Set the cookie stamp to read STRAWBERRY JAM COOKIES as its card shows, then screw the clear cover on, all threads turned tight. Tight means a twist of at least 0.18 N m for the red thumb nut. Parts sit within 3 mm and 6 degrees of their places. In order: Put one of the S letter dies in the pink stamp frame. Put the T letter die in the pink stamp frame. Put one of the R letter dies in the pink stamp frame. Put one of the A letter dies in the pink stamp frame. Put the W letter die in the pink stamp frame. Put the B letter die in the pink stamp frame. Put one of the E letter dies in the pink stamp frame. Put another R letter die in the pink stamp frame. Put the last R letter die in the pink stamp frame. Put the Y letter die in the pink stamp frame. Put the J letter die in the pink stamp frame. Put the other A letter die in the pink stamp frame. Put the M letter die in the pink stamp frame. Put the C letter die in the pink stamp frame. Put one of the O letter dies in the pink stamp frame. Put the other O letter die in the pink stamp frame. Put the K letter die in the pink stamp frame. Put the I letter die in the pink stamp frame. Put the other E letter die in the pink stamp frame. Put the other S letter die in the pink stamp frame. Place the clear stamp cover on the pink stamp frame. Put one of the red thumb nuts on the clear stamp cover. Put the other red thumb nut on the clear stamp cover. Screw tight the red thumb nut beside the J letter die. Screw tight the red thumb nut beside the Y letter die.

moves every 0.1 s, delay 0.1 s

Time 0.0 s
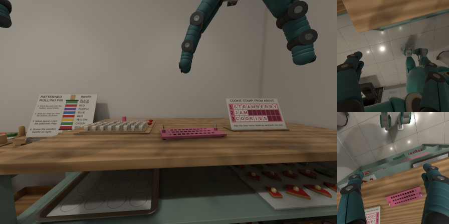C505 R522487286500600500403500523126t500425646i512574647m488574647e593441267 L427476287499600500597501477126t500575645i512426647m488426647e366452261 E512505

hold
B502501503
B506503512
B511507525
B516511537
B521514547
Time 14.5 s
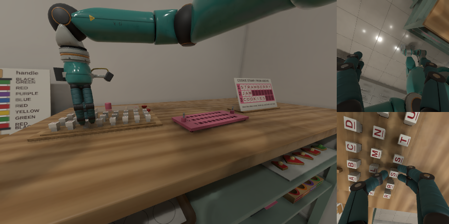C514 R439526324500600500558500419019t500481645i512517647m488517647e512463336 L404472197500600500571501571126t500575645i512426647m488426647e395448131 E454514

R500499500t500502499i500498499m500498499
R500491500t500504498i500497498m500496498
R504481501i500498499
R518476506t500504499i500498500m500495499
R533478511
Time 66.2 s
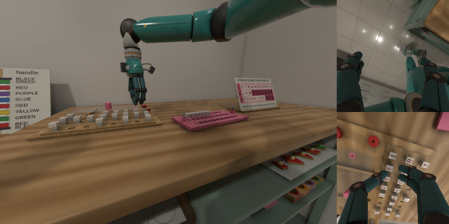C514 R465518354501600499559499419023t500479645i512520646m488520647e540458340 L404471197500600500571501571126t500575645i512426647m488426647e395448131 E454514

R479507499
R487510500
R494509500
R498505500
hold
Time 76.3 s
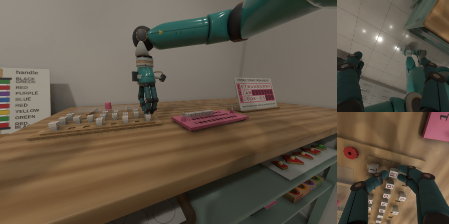C514 R478526348500600500558500419018t500482645i512518647m488517647e552459340 L404471197500600500571501571126t500575645i512426647m488426647e395448131 E454514

R500499500t500503499i500497499m500497499
R500491500t500505498i500496498m500495498
R503481501
R517476503i500497499
R533478506500500499500
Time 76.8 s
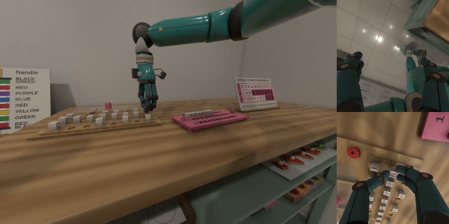C514 R478522348499600500558500419013t500485645i512513645m488515647e553457339 L404471197500600500571501571126t500575645i512426647m488426647e395448131 E454514

R544486508500497499500
R550494509499494499500
R552499510499494500500
R551500510499495500500
R551500509499496499500
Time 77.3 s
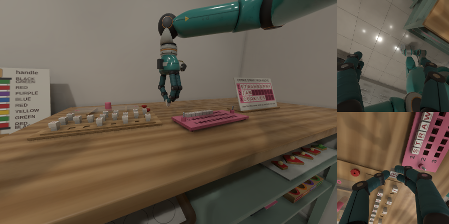C514 R502515352500600499563499423012t500485645i512512645m488515647e573452332 L404471197500600500571500571126t500575645i512426647m488426647e395448131 E454514

R552500509499496499500
R552500510500496499500
R550500509500496499500
R544501508499495499500
R537501507499495500500
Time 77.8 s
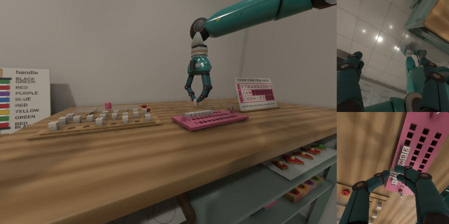C514 R530515357501600498569498428012t500485645i512512645m488515647e591446318 L404471197500600500571500571126t500575645i512426647m488426647e395448131 E454514

R530503506e514498486
R524506505
R516509503
R511512502500500499500
R505507501
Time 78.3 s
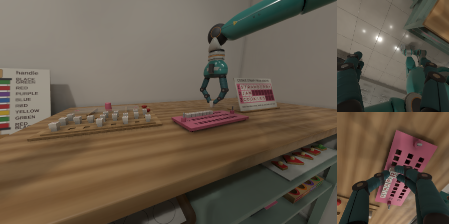C514 R545518359501600497572498431012t500485645i512512645m488515647e598445311 L404472197500600500571501571126t500575645i512426647m488426647e395448131 E454514

hold
R500500500
hold
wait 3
R499501500
R499503500499500500500
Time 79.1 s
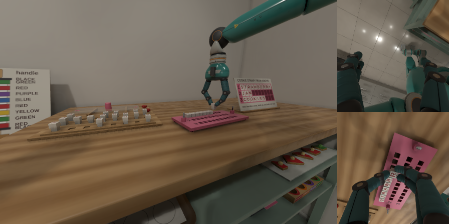C514 R546520360501600498572497431012t500485645i512512645m488515647e598445311 L404472197500600500571501571126t500575645i512426647m488426647e395448131 E454514

R499505500
R500505500
R500505500
R500505500
R500506500
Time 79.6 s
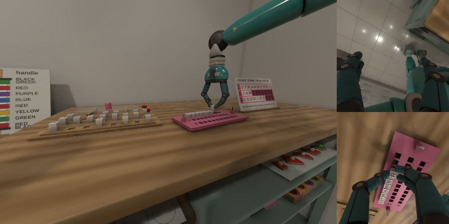C514 R546523360501600497572497431012t500485645i512512645m488515647e597445312 L404472197500600500571501571126t500575645i512426647m488426647e395448131 E454514

R500506500
R500505500
R500505500
R500505500
R500505500
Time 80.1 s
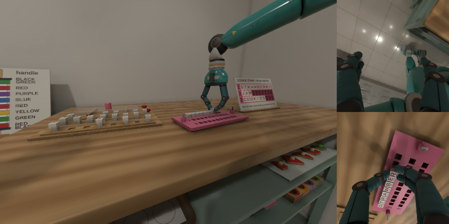C514 R546526360502600497572497431012t500485645i512512645m488515647e597445313 L404472197500600500571501571126t500575645i512426647m488426647e395448131 E454514

R500504500
hold
hold
hold
Rt500501500m500497499
Rt500499500m500499500
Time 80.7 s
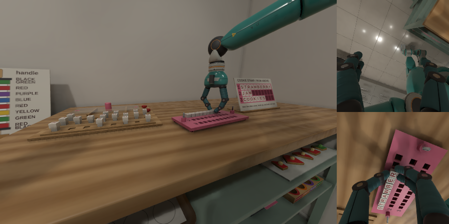C514 R546527360501600497572497431012t500485645i512512645m488515647e597445313 L404472197500600500571501571126t500575645i512426647m488426647e395448131 E454514

Rt500498500i500502500m500502500
Rt500498500i500503500m500503500
Rm500502500
hold
Rt500499500i500503501m500501500
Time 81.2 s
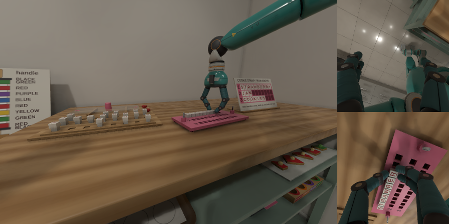C514 R546527360501600497572497431017t500482645i512515645m488518647e597445313 L404472197500600500571501571126t500575645i512426647m488426647e395448131 E454514

Ri500503501
R499494500t500499500i500503501
R498485499i500502501
R488480496
R471480490
R457486485t500498500i500502500m500502500
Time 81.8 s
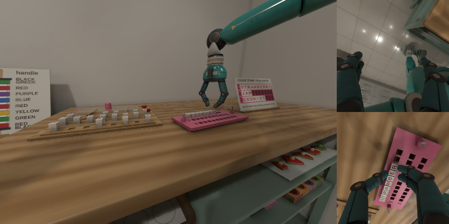C514 R542521359501600497572497431020t500481645i512518646m488518647e597445312 L404472197500600500571501571126t500575645i512426647m488426647e395448131 E454514

R451493483500502500500
R449498482500504500500m500501500
R449500482500504501500
R449500482
R449500482501502501500
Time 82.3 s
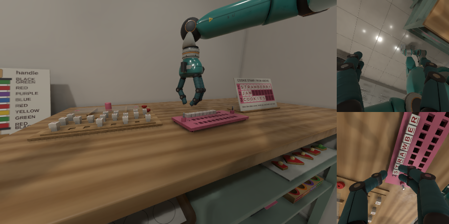C514 R518518350501600497569497428023t500479645i512520646m488520647e586449324 L404472197500600500571501571126t500575645i512426647m488426647e395448131 E454514

R449500482501502500500e460509523
R449500482500502500500e456508521
R449500482500502500500e456508518
R449500482500503501500e454509515
R449499483e452506511
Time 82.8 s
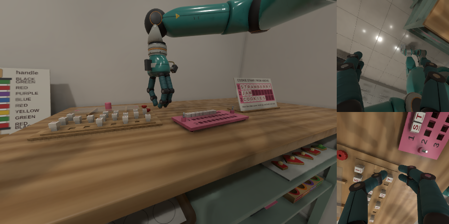C514 R487518340501600498566498425024t500479645i512520646m488520647e564454336 L404472197500600499571501571126t500575645i512426647m488426647e395448131 E454514

R449500482501502500500
R449500482501502500500
R449500482500502501500
R449500482500502501500
R450500482501503501500
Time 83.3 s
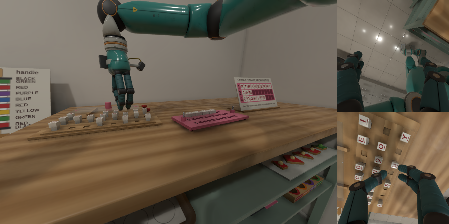C514 R459517331501600499563498422024t500479645i512520646m488520647e536457340 L404471197500600499571501571126t500575645i512426647m488426647e395448131 E454514

R450500482
R450500482500502501500e450500485
R455500484500503500500
R462500487501503501500
R469502489
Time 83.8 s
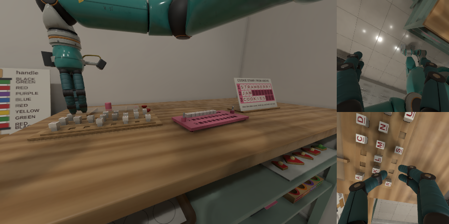C514 R433518322501600499559499419024t500479645i512520646m488520647e509459334 L404472197500600500571501571126t500575645i512426647m488426647e395448131 E454514

R474504491
R480507493
R486510496
R493510498
hold
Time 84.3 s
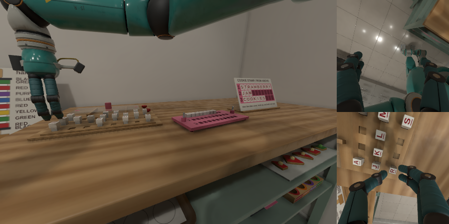C514 R422521318500600500558500419024t500479645i512520646m488520647e496461327 L404472197500600500571501571126t500575645i512426647m488426647e395448131 E454514

hold
hold
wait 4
R499504500
R499508501
R500509501
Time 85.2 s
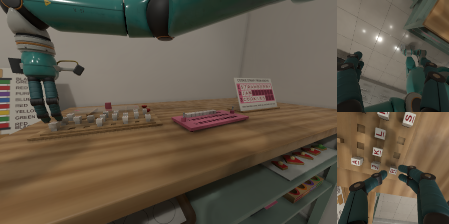C514 R421522318499600500558500419024t500479645i512520646m488520647e496462327 L404472197500600500571501571126t500575645i512426647m488426647e395448131 E454514

R500508500t500503500i500496500m500495500
R500506499t500504500i500495500
R500503500m500495500
R500501500t500504501i500496500m500496500
R500499500t500501500i500499500m500498499
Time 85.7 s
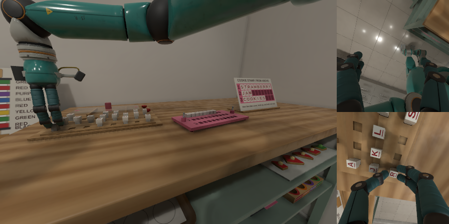C514 R421526318500600500559500419016t500483645i512516646m488516647e495464327 L404472197500600500571501571126t500575645i512426647m488426647e395448131 E454514

R501490500t500504498i500497499m500496498
R505480502
R520476507t500505498i500496499m500495499
R536478513m500494499
R547486517500499499500
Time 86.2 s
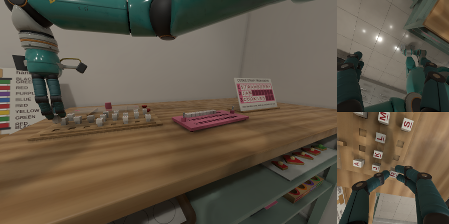C514 R425519320499600500559500419012t500484644i512512646m488515647e499460329 L404472197500600500571500571126t500575645i512426647m488426647e395448131 E454514

R552495518499497499500
R553500519499496499500
R553500519
R553500519500498499500
R553500519499497499500e552492504
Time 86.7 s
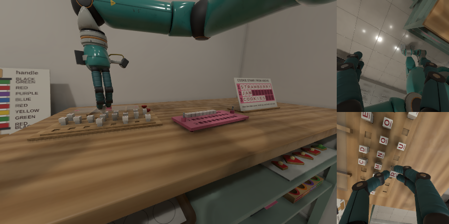C514 R453516329500600500562500421011t500485644i512510645m488515647e527458339 L404472197500600500571500571126t500575645i512426647m488426647e395448131 E454514

R553500519
R552500519500498500500
R553502518500497499500
R553500519
R553500519499498500500
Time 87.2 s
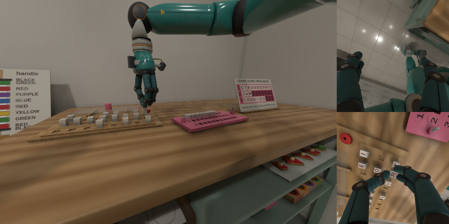C514 R479517338500600499565500424011t500485644i512510645m488515647e556455338 L404473197500600500571500571126t500575645i512426647m488426647e395449131 E454514

R553500519499498500500
R553500518500498499500
R552500518500497499500m500493497
R552500519
R553500519500498499500e533492474
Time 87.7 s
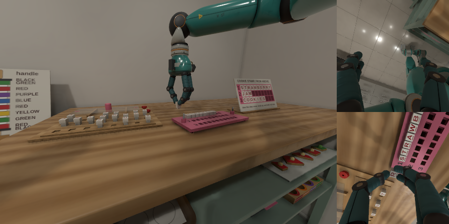C514 R511517348501600499569499427011t500485644i512510645m488515647e581450327 L404472197500600500571500571126t500575645i512426647m488426647e395449131 E454514

R553500519500498499500e529494474
R551499518499498500500
R544499515499497500500
R535501513500497499500
R529504510
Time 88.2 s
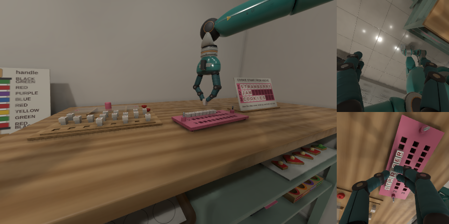C514 R538515358501600497572498430011t500485645i512510645m488515647e596445314 L404471197500600500571500571126t500575645i512426647m488426647e395448131 E454514

R525506509
R518509507
R511511504
R505508502
hold
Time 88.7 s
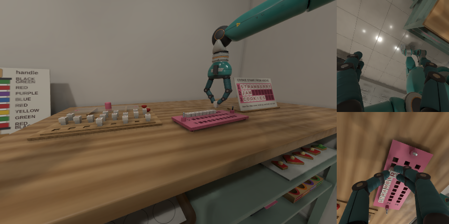C514 R550519362501600497573497431011t500485645i512510645m488515647e599443310 L404471197500600500571500571126t500575645i512426647m488426647e395448131 E454514

hold
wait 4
R500501500
R499503499499499500500
R499505499
R500506500499499500500
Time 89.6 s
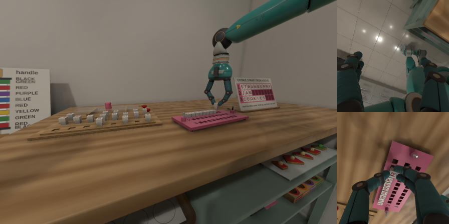C514 R550520362502600497573497432011t500485645i512510645m488515647e598443310 L404471197500600500571501571126t500575645i512426647m488426647e395448131 E454514

R500505500
R500505500
R500505500
R500505500
R500506500
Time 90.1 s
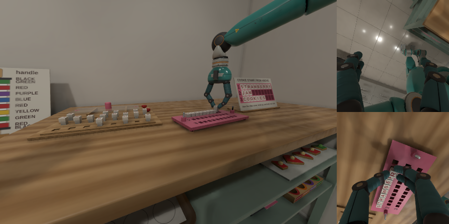C514 R550523361502600496574496432011t500485645i512510645m488515647e598444311 L404471197500600500571501571126t500575645i512426647m488426647e395448131 E454514

R500506500
R500505500
R500505500
R500504500
hold
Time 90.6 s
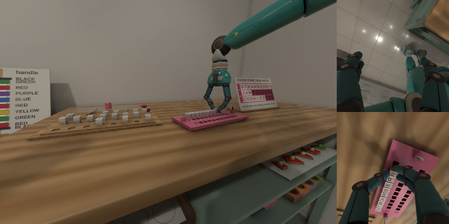C514 R550526361502600496574496432011t500485645i512510645m488515647e597444312 L404471197500600500571501571126t500575645i512426647m488426647e395448131 E454514

hold
hold
Rt500502500m500496499
Rt500500501m500499500
Rt500499500i500502500m500502500
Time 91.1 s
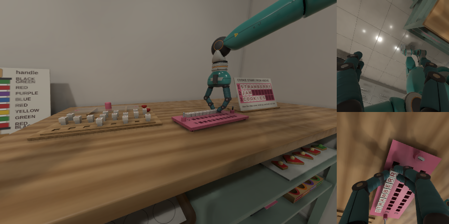C514 R550527361502600496574496432011t500485645i512510645m488515647e597444312 L404471197500600500571501571126t500575645i512426647m488426647e395448131 E454514

Rt500498499i500503500m500503500
Rt500498499i500503500
hold
Ri500504501m500501500
Rt500499501i500505501
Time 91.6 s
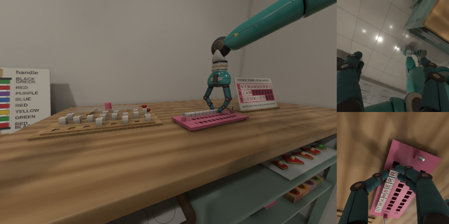C514 R550527361502600496574496432017t500482645i512513645m488518647e597444312 L404471197500600500571501571126t500575645i512426647m488426647e395448131 E454514

hold
hold
R499494500
R498485500i500501500
R489480496t500498500i500503500m500502499e502502500
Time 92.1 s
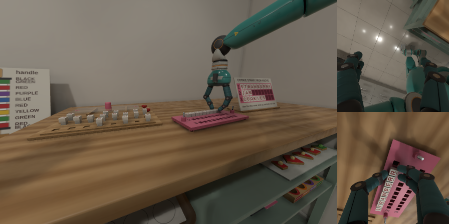C514 R550525361502600496574496432020t500481645i512518646m488518647e597444312 L404471197500600500571501571126t500575645i512426647m488426647e395448131 E454514

R472481489500501500500e497505506
R458486485500502500500
R452494483501505500500m500501500
R450498482501506501500
R450500481500505501500
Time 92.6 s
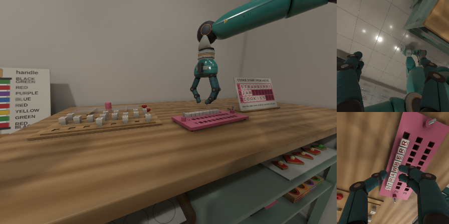C514 R534518356501600497571497429024t500479646i512520646m488520646e594446316 L404471197500600500571501571126t500575645i512426647m488426647e395448131 E454514

R450500481500505501500
R450500482501505500500
R449500482501504500500
R449500482501504501500e461507522
R453500483501505501500
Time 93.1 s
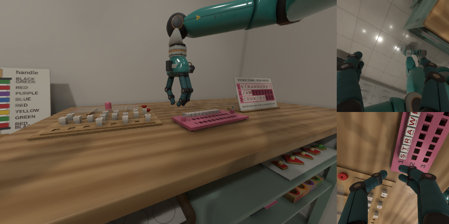C514 R503518345501600499564499423024t500479645i512520646m488520646e578451330 L404471197500600500571501571126t500575645i512426647m488426647e395448131 E454514

R460500485501505501500
R467502488500504500500
R472503490
R479507492
R487510495500500501500
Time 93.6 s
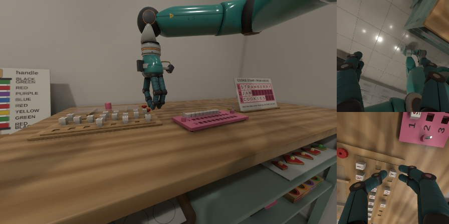C514 R485519339501600500558499419024t500479645i512520646m488520646e559455337 L404472197500600499571501571126t500575645i512426647m488426647e395448131 E454514

R493510498
hold
hold
hold
hold
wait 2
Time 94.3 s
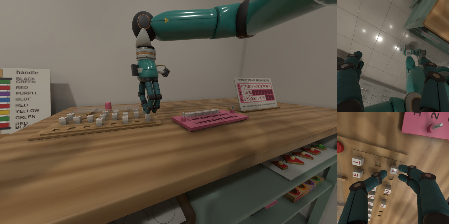C514 R481522338500600500558500419024t500479645i512520646m488520646e556457339 L404472197500600500571501571126t500575645i512426647m488426647e395448131 E454514

hold
R501504499
R501507499
R500509499
R500508499t500504500i500497500m500497500
R500506500t500505500i500496500m500496500
R500503500t500505500i500496500m500496500
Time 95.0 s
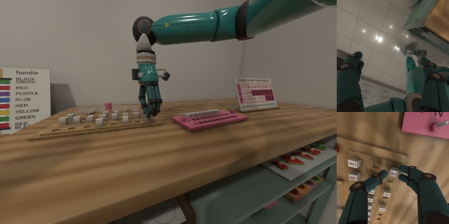C514 R481525337500600500558500419023t500480645i512520646m488520646e556458339 L404472197500600500571501571126t500575645i512426647m488426647e395448131 E454514

R500502500t500504500i500496500m500496500
R500499500t500501500i500501500m500501500
R501491500t500503498i500499499m500498499
R503482501t500505498i500498499m500496499
R515477506
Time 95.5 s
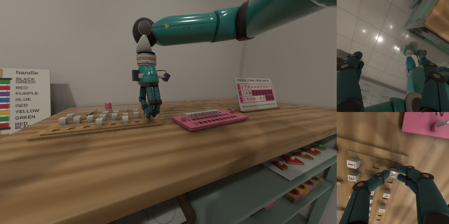C514 R482525337500600500558500419015t500485645i512516646m488517646e556458339 L404472197500600500571501571126t500575645i512426647m488426647e395448131 E454514

R529477511t500503499i500498500m500495499
R541485515500498500500i500498500
R546494517499495499500t500503499m500494498
R548499518499495499500
R548500519500496500500
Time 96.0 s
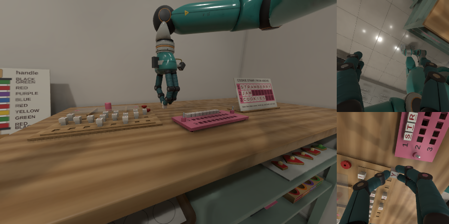C514 R498516343500600499561500421012t500486645i512513645m488516647e572452333 L404472197500600500571500571126t500575645i512426647m488426647e395448131 E454514

R548500518500496499500
R548500518499496499500
R548500518499496499500
R548500519500496499500
R547500518500497500500e522495478
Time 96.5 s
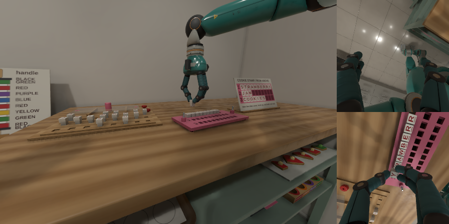C514 R525516353501600498567498426011t500486645i512513645m488516647e590447320 L404472197500600500571500571126t500575645i512426647m488426647e395448131 E454514

R546500517500497500500e518497481
R539501515500496500500e513497485
R531502512500496499500e508497490
R526504510500497499500e506499493
R522505509
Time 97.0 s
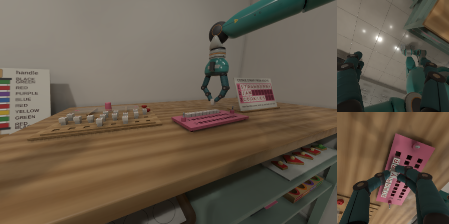C514 R547516361501600498572498431011t500486645i512513645m488516647e598444310 L404471197500600500571500571126t500575645i512426647m488426647e395448131 E454514

R516509506
R509511503
R504507502
hold
hold
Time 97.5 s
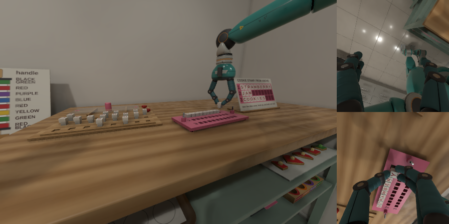C514 R555520364501600498573498431011t500486645i512513645m488516647e600444309 L404472197500600500571501571126t500575645i512426647m488426647e395448131 E454514

hold
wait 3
R500501500499500500500
R499504500497501499500
R499505501
R500505501
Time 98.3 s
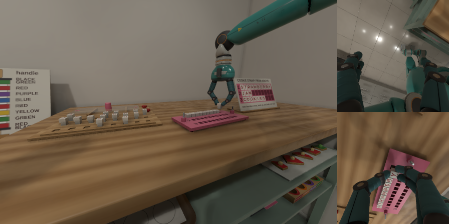C514 R554521364502600496572496431011t500486645i512513645m488516647e599444310 L404472197500600500571501571126t500575645i512426647m488426647e395448131 E454514

R500505500
R500506500
R500506500
R500505500
R500505500
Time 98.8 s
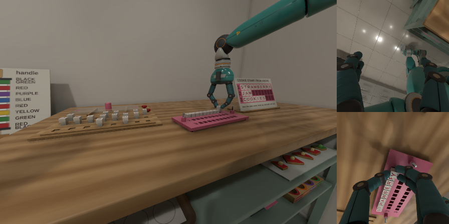C514 R554524364502600495572495431011t500486645i512513645m488516647e598445311 L404472197500600500571501571126t500575645i512426647m488426647e395448131 E454514

R500505500t500502500m500493498
R500505500
R500505500
R500504500t500504499i500499500
R500502500
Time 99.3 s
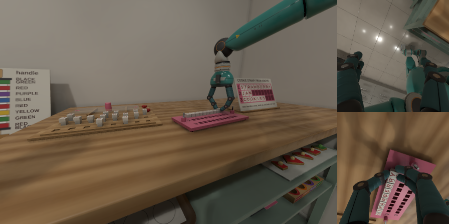C514 R554527364502600495572495431012t500485646i512513645m488515646e598445312 L404472197500600500571501571126t500575645i512426647m488426647e395448131 E454514

hold
hold
Rt500502499m500497499
Rt500499500m500499500
Rt500498500i500502500m500501500
Rt500497500i500504500m500503500
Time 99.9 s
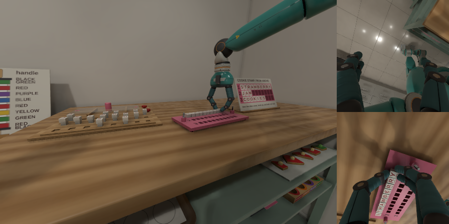C514 R554527364502600495572495431013t500484646i512512645m488516647e598445312 L404472197500600500571501571126t500575645i512426647m488426647e395448131 E454514

Rm500503500
Rt500498500
Rt500498500i500502501m500501500
Ri500502501
Ri500502501
hold
R500494500
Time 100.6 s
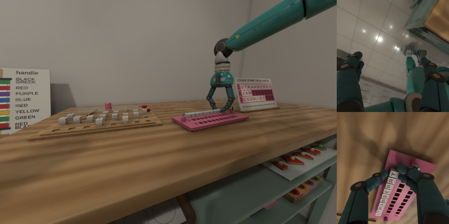C514 R554527364502600495572495431021t500480646i512517646m488519647e598445312 L404472197500600500571501571126t500575645i512426647m488426647e395448131 E454514

R498485499i500501500
R488480496
R471481492
R457486489500501500500t500499500i500502500m500501500
R451493487500503500500
